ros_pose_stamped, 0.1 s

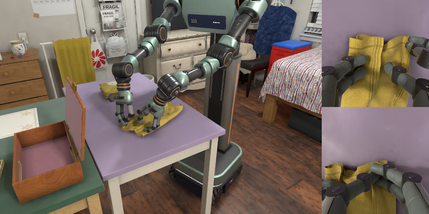R 689 -41 33, 23 21 -95, 10 -98 -19, 0, tips 0 -2 142, 12 0 143, -12 7 146. L 649 35 30, 19 -48 -86, 8 -86 50, 27, tips 0 23 146, 12 -21 147, -12 -22 146. Base. Camera 1228 676 563, -65 -60 -46, -67 74 -3
right_pose: {position: {x: 0.6893, y: -0.0410, z: 0.0327}, orientation: {x: -0.987, y: -0.038, z: -0.118, w: 0.100}}
right_gripper: {position: 0.0000}
right_thumb: {thumb_x: 0.0000, thumb_y: -0.0024, thumb_z: 0.1422}
right_index: {index_x: 0.0115, index_y: 0.0004, index_z: 0.1432}
right_middle: {middle_x: -0.0115, middle_y: 0.0070, middle_z: 0.1457}
left_pose: {position: {x: 0.6488, y: 0.0350, z: 0.0303}, orientation: {x: 0.961, y: 0.065, z: 0.082, w: 0.255}}
left_gripper: {position: 0.0270}
left_thumb: {thumb_x: 0.0000, thumb_y: 0.0226, thumb_z: 0.1455}
left_index: {index_x: 0.0115, index_y: -0.0214, index_z: 0.1468}
left_middle: {middle_x: -0.0115, middle_y: -0.0215, middle_z: 0.1464}
base: {forward: 0.0000, left: 0.0000, turn_left: 0.000}

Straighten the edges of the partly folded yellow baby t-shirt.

right_pose: {position: {x: 0.6879, y: -0.0393, z: 0.0328}, orientation: {x: -0.986, y: -0.036, z: -0.118, w: 0.113}}
right_gripper: {position: 0.0075}
right_thumb: {thumb_x: 0.0000, thumb_y: -0.0143, thumb_z: 0.1462}
right_index: {index_x: 0.0115, index_y: 0.0124, index_z: 0.1472}
right_middle: {middle_x: -0.0115, middle_y: 0.0120, middle_z: 0.1467}
left_pose: {position: {x: 0.6486, y: 0.0349, z: 0.0301}, orientation: {x: 0.961, y: 0.065, z: 0.082, w: 0.255}}
left_gripper: {position: 0.0280}
left_thumb: {thumb_x: 0.0000, thumb_y: 0.0226, thumb_z: 0.1460}
left_index: {index_x: 0.0115, index_y: -0.0214, index_z: 0.1469}
left_middle: {middle_x: -0.0115, middle_y: -0.0235, middle_z: 0.1474}
